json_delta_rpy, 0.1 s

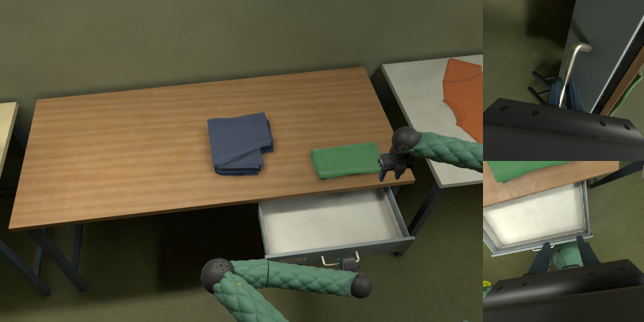R 774 -87 361, 0 0 -100, 0 -100 0, 50. L 603 88 42, 71 1 -70, 70 0 71, 12. Base. Camera -48 547 1656, 60 -7 -80, -13 -99 -2

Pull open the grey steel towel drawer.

{"left": {"position": {"x": -2.3, "y": -0.4, "z": 0.0}, "grip": 0.00}}
